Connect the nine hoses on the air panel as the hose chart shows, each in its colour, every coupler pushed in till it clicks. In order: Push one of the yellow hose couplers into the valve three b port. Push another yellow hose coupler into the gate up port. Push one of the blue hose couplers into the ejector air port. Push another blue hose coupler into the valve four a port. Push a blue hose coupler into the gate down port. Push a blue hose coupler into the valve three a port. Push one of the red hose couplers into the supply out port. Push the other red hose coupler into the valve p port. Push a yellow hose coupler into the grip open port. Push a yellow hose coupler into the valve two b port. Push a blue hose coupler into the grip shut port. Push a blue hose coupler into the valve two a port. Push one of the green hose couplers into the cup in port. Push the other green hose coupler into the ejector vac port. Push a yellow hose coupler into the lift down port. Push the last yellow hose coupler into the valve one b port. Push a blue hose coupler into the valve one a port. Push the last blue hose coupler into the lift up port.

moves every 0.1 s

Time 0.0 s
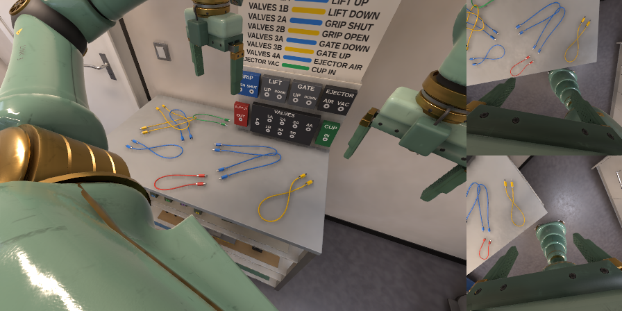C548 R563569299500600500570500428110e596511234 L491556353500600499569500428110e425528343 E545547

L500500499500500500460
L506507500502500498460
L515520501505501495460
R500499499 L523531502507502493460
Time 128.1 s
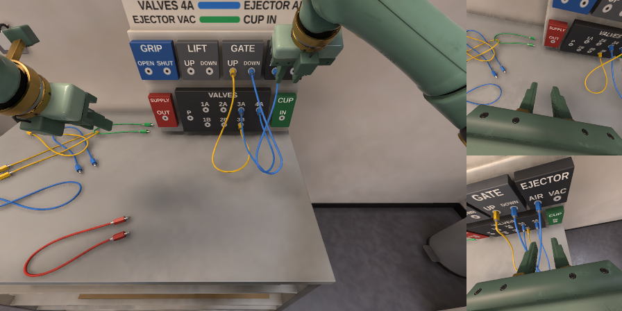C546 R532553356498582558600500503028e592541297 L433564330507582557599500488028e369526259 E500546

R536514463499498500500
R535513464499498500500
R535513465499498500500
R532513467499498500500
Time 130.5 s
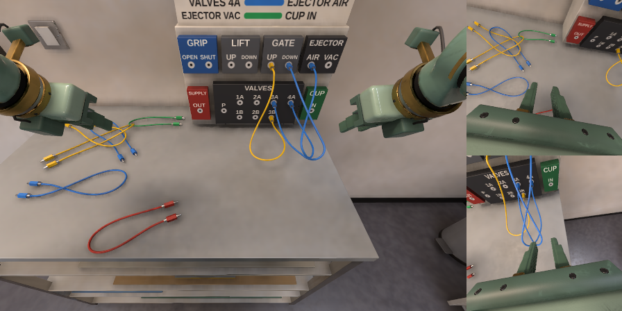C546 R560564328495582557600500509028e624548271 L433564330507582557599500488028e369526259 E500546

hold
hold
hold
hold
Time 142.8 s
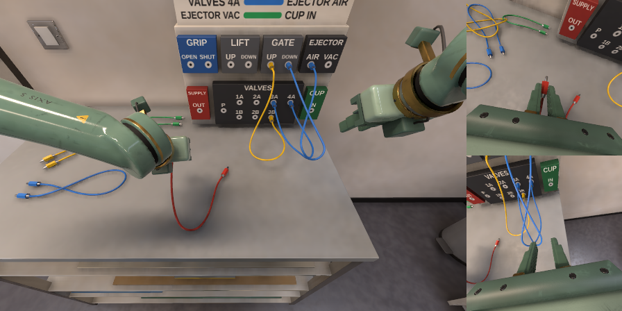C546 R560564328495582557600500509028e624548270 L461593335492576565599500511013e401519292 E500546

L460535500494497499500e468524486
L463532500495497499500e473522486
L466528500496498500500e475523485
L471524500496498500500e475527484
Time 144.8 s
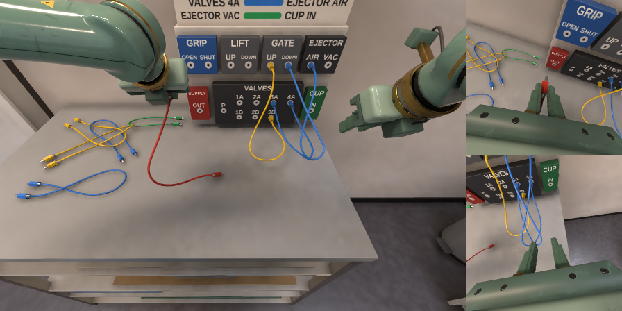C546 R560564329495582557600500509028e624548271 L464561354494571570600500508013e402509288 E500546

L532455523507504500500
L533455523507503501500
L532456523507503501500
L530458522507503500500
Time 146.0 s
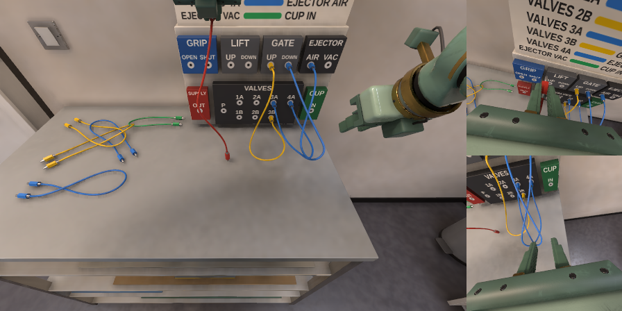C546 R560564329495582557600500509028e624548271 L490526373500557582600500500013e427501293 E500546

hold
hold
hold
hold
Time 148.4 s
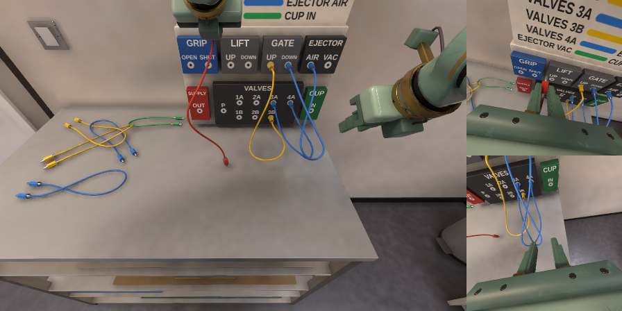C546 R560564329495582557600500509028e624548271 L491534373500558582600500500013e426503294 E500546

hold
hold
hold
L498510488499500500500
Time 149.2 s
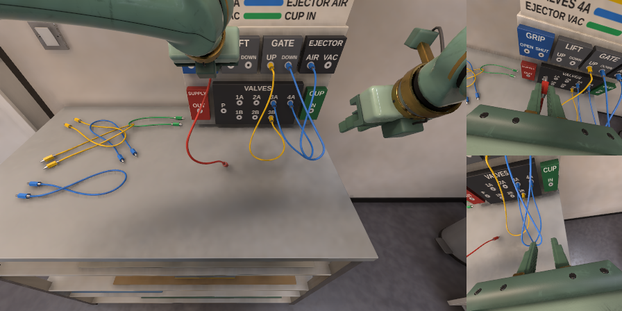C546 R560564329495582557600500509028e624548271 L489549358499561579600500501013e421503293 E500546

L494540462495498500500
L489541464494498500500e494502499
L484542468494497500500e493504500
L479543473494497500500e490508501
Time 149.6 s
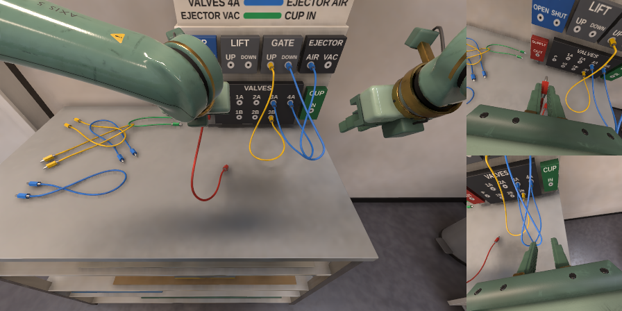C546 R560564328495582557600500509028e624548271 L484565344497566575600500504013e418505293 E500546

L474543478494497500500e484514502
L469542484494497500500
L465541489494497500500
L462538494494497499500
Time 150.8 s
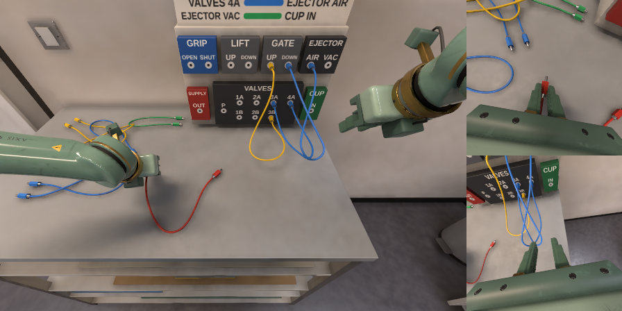C546 R560564329495582557600500509028e624548271 L439611338490582557599500517013e385534283 E500546

L496503499e498503498
Le500499500
hold
hold
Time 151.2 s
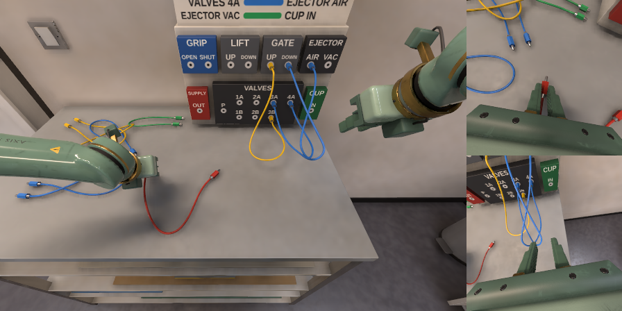C546 R560564328495582557600500509028e624548271 L439611337490582557599500517013e384534282 E500546

L503501504
L505504508
L504511506
L501516502
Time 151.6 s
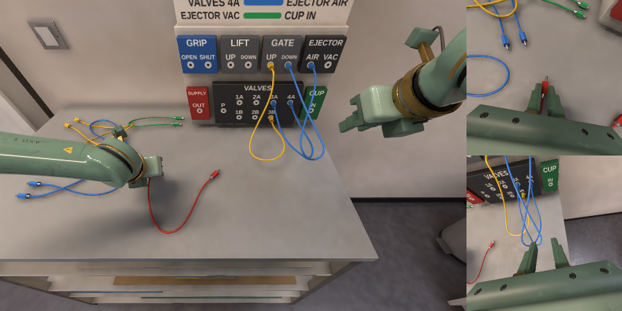C546 R560564328495582557600500509028e624548270 L441615340490582557599500517013e386536285 E500546

L500511500
hold
hold
hold
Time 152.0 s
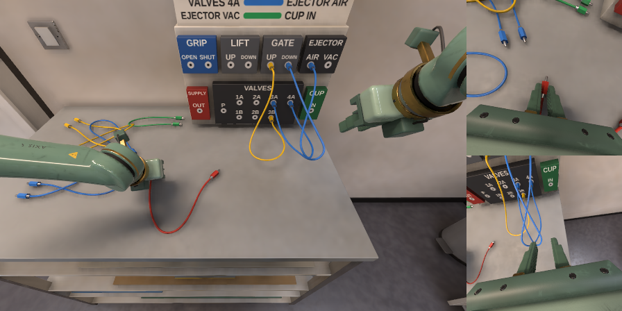C546 R560564329495582557600500509028e624548271 L441617340490582557599500517013e386538285 E500546

hold
L500500500500500500515
hold
hold
hold
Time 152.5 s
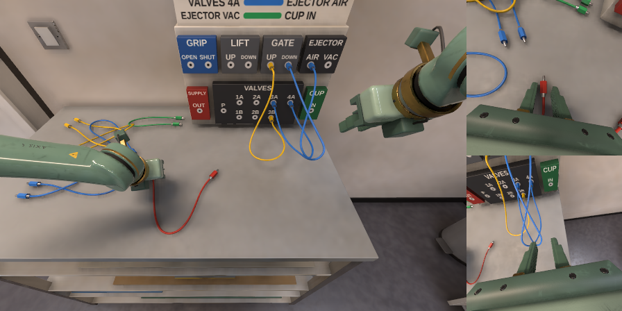C546 R560564329495582557600500509028e624548271 L441617340490582557599500517028e386538285 E500546

L500497499
L500484499
L499470499
L499459498500501500500e494476490
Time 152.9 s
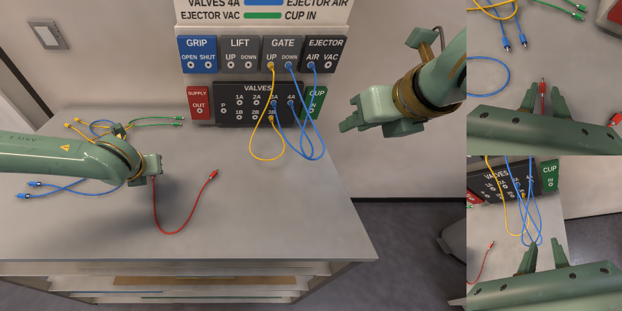C546 R560564329495582557600500509028e624548271 L441610340490582557599500517028e385534284 E500546

L499454497500503500500e492472486
L498452495500505500500
L496452493499506500500
L494453491499508500500
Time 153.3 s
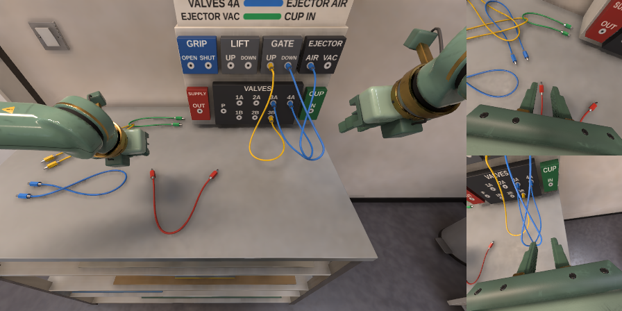C546 R560564329495582557600500509028e624548271 L440590338494582557600500510028e380524276 E500546

L494454490500509500500
L494458489500509500500
L494462489500509500500
L495467490500509500500
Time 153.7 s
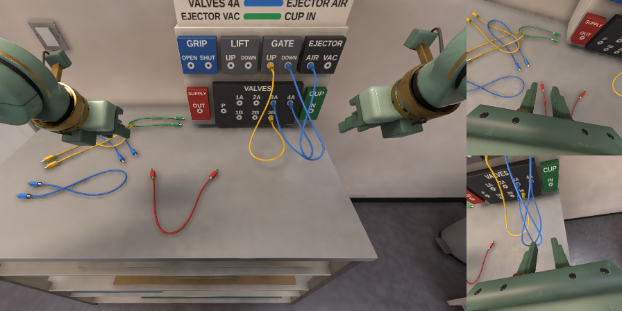C546 R560564329495582557600500509028e624548271 L437571333503582558600500496028e373520264 E500546

L496474492500507501500
L498485496500504501500
hold
hold
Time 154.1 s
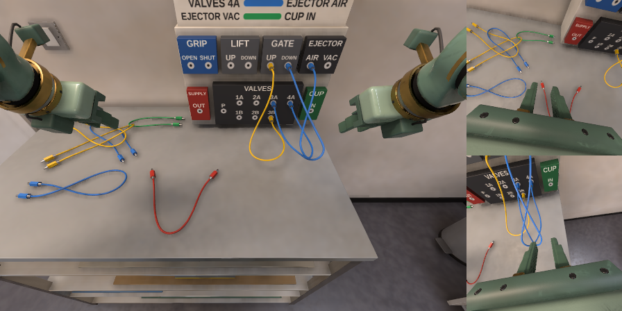C546 R560564329495582557600500509028e624548271 L436564332506582557599500488028e371520260 E500546

hold
R483502502500504500500
R465505505500509500500
R452506508500512500500 L498500500
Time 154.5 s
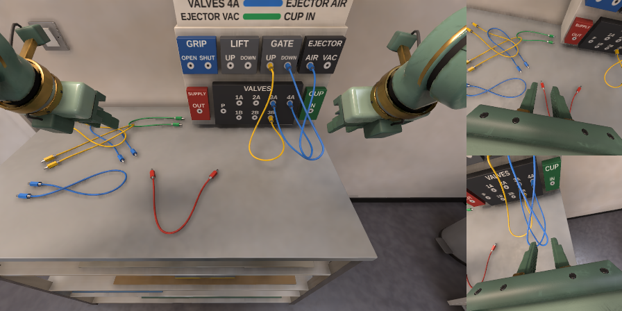C546 R552566330499582557600500503028e617547278 L436564332506582557599501489028e371520261 E500546

R448506509500514500500
R446506508501514500500
R446507507501514500500e442479534
R445507507500514501500e437482528
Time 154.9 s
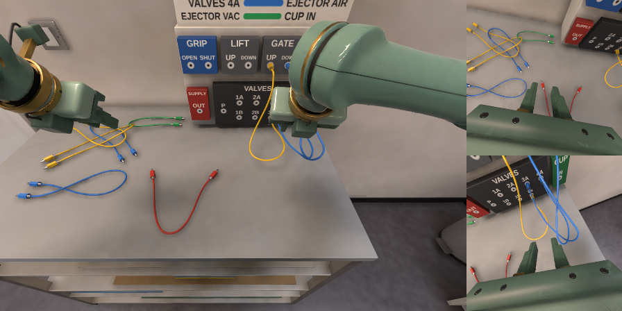C546 R529569334512582556598499481028e594537296 L436564331506582557599501489028e371520260 E500546

R444508508500514501500e435484521
R446512507500513501500e434487514
R448517506501513501500e436489507 Le501497499
R451526507501512501500
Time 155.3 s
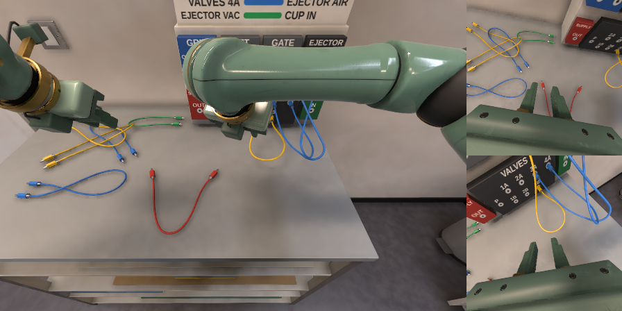C546 R505574337524582552592499460028e565530303 L436564331506582557599501489028e371519260 E500546

R455533506500511501500
R463540504500509501500
R472543503500506501500
R481543502500504501500
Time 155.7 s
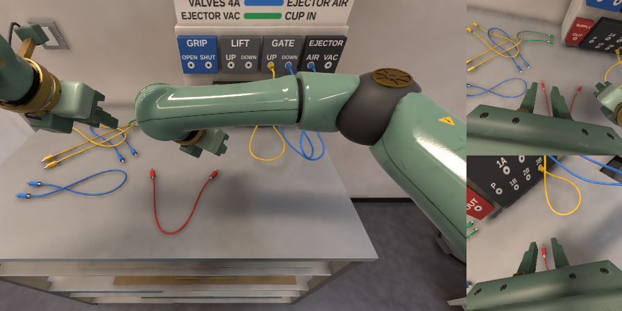C546 R489591340532582548585499447028e543539302 L436564331506582557599500489028e372519260 E500546

R489540501
R495534500500500501500e495528498
R498527499
R499515499500500501500
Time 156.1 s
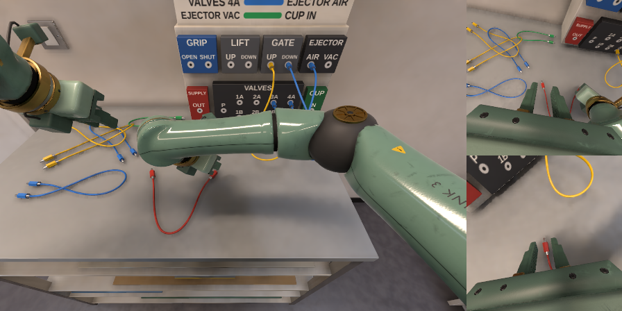C546 R486606340532582548583499445028e539550301 L436564331506582557599500489028e371519260 E500546

hold
R500500499
hold
hold
hold
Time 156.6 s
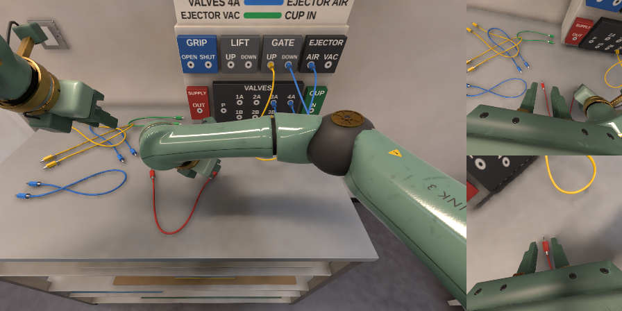C546 R485607340532582548583500445028e539550301 L436564331506582557599500489028e371519260 E500546

R500508500502500499500
R500516500504500497500
R499518499504499497500
R499516499503499499500
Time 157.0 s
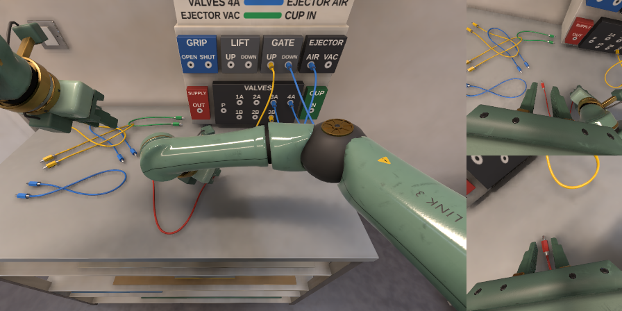C546 R485613340534579551584500445028e537554300 L436564331506582557599500489028e371519260 E500546

R500514499502500500500
R501510500
R500505499
hold
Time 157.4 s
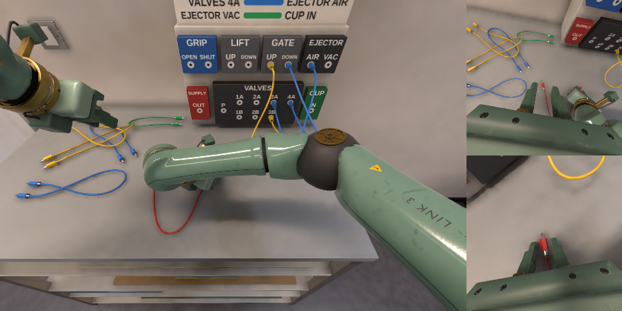C546 R485617340534577553584500445028e536557299 L436564331506582557599500489028e371519260 E500546

hold
R500501499500500500472
hold
hold
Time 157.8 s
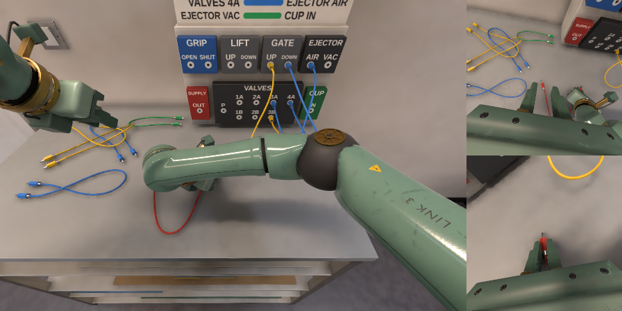C546 R485617340535577553584500445012e536557299 L436564331506582557599500489028e371519260 E500546

hold
R502495499499497501500 L502508503500495500500
R505486496498493501500 L506523509500486500500
R509483493498488501500 L510536514500479500500
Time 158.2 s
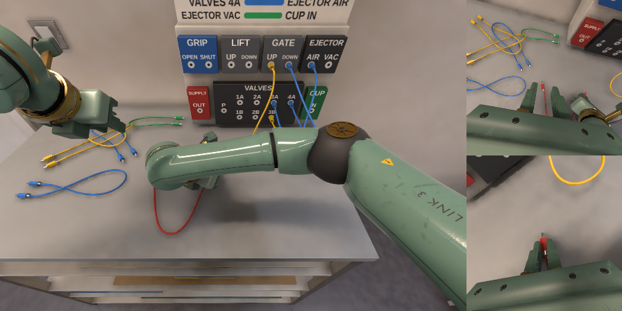C546 R487613339530579554588500452012e540555301 L437571334498582557600500503028e375518265 E500546

R513488490498484501500 L511543516500475500500
R514494489497484501500 L510547514500476500500
R512498489497485500500 L509549511501480500500e533507539
R510500491498487500500 L506546508501486500500e526512530
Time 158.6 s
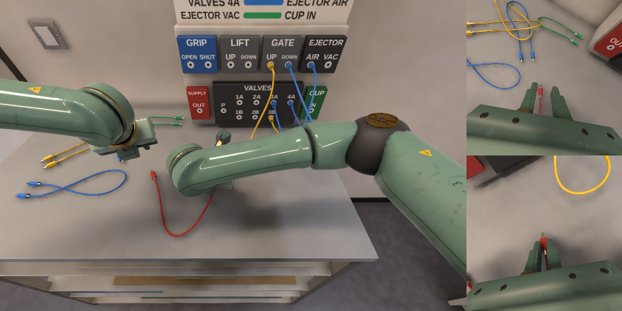C546 R491611335517581557596500472012e554553303 L441589339481582554595501533028e389518283 E500546

R508500492498489500500e513503501 L503541504500491499500e518516521
R506500494498492500500 L502535502500495499500e510519514
L501528500e501525508
L500519499e498523504
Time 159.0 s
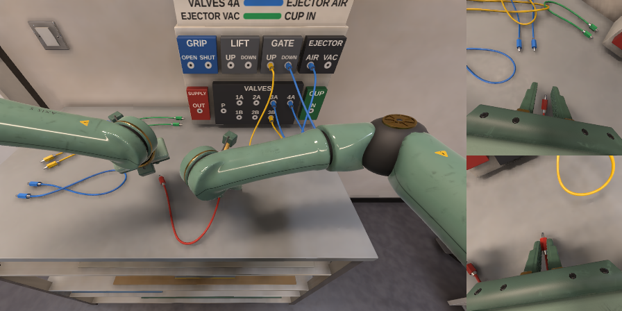C546 R494612333510582557599500484012e560554303 L442605341476582552591500541028e394527290 E500546

L500509500
hold
hold
L500499499
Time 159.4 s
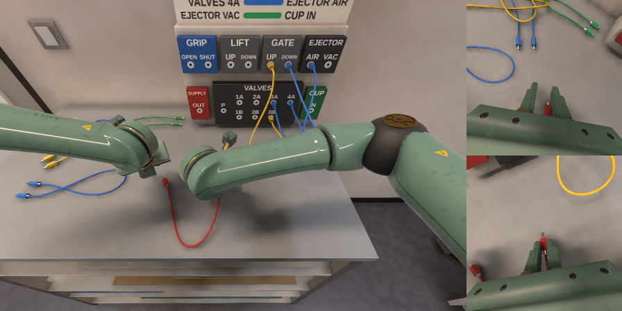C546 R494612333510582557599500483012e560554303 L442607341477582552591500541028e394529290 E500546

hold
hold
L500499499
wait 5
R500483500 L500489499
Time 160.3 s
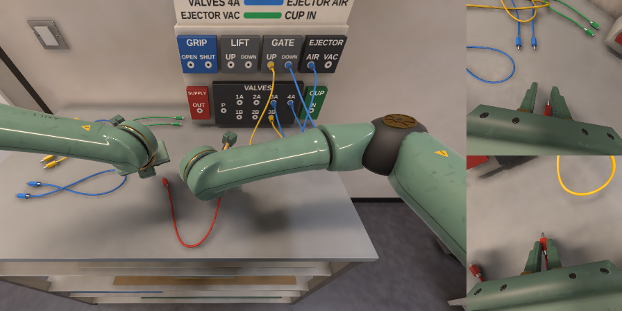C546 R494611332510582556599500483012e560554303 L442607340477582552591500541028e394529290 E500546

R500465501501499500500 L499478499
R501453501502499500500 L497471498500502500500
R502449502504499499500 L495469497500503500500
R503446505505498499500 L492467496500505500500
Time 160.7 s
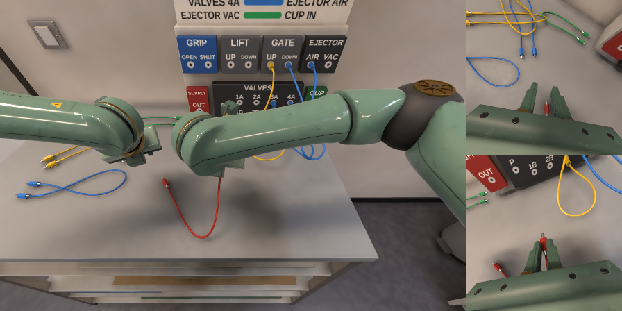C546 R494590334509579560599500486012e562541304 L440594340479582553593500537028e390524286 E500546

R504445506505498499500 L489467496500507501500
R505445506506498499500 L485468494500509501500
R505445507507497499500e508471495 L482470492500512500500
R505445508508497499500e509474494 L480473491500513500500
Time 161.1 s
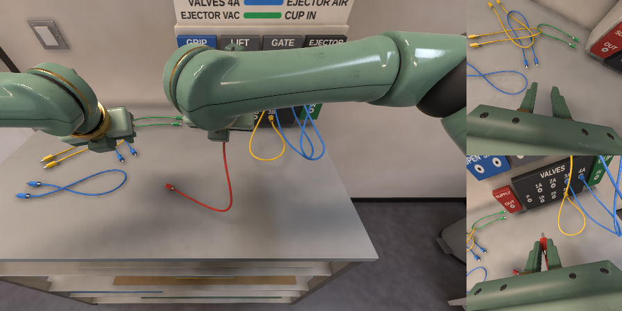C546 R497566337507573568600500490012e565527303 L433580337488582556598500522028e379521274 E500546

R505445508509497499500e508474493 L478475491500513500500
R505444508509496499500e508477493 L479476492500513500500
R505446507508496500500e508480493 L480479492500513501500
R505450507507497500500e507482492 L482481492500512501500
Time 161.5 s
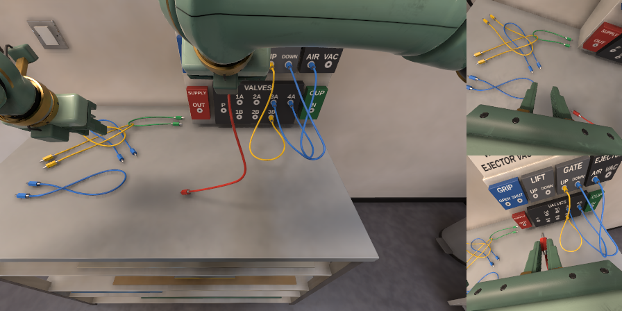C546 R499542340503564577600500496012e569517299 L424570334499582558600500502028e369526258 E500546

R505454507507497500500e505484493 L484482493500510500500
R503462505506498500500e504489495 L486484494500509500500
R503469505505498500500 L488487495499508500500
R502481502 L493492497
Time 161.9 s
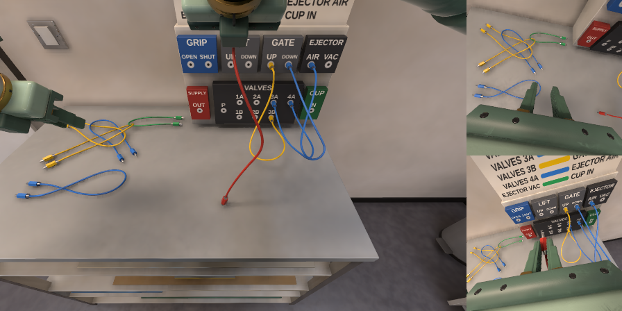C546 R500526342501558582600500499012e571511297 L418564331507582557599500489028e365529249 E500546

R501493500 L498497498500501500500
R500499500501500500500
hold
hold
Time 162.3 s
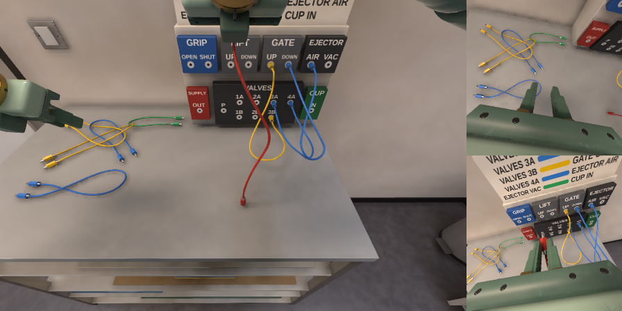C546 R500526343500557582600500499012e571510297 L418563331507582557599500489028e364530248 E500546

hold
hold
hold
hold
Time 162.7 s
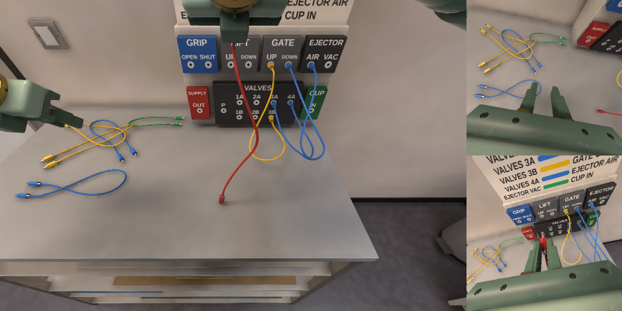C546 R500526343500557582600500499012e571510297 L418564331507582557599500489028e364530248 E500546

hold
hold
hold
hold
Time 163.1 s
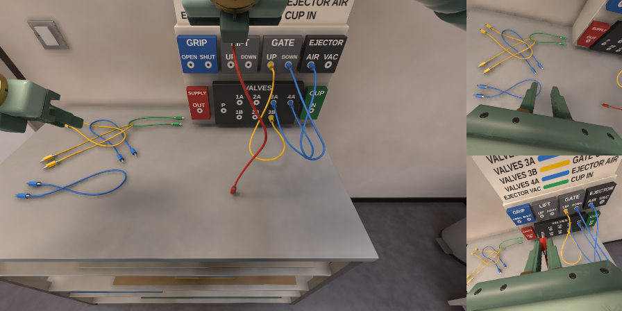C546 R500526343500557582600500499012e571510297 L418564331507582557599500489028e364530249 E500546

B500504500
B499512500
B498521500
L497501499500500500500 B497530500
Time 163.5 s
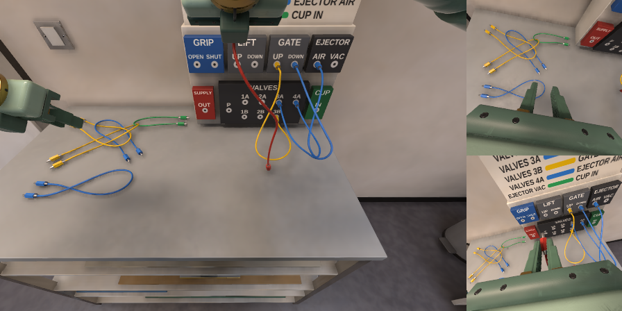C546 R500526343500557582600500500012e570511297 L418563331506582557599500489028e364530248 E500546

B496538500
B496544500
B496546499
L500499500 B495546499
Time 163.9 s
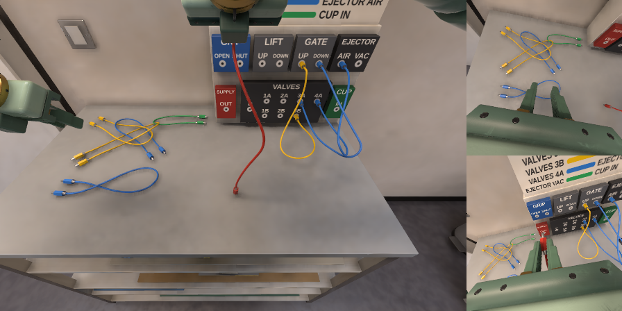C546 R500526343501557582600500499012e574510297 L418564331506582557599500489028e367530249 E500546

B495545500
B496540500
B497533500
B498524500
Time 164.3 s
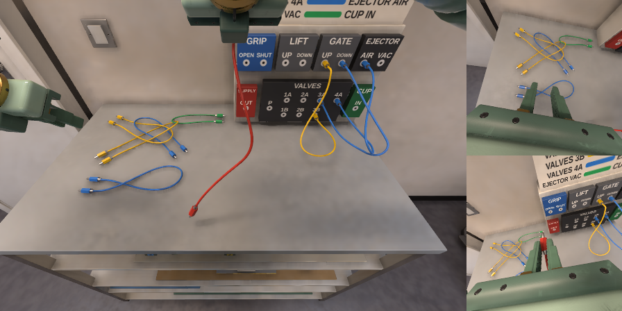C546 R500526343501557582600500499012e573510297 L418564332507582557599500489028e367530249 E500546

B499514500
L502499499
hold
hold
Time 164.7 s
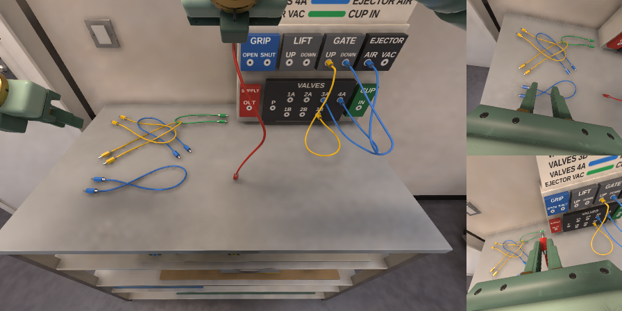C546 R500526343500557582600500499012e571510297 L418564331506582557599500489028e364530249 E500546

hold
hold
hold
hold
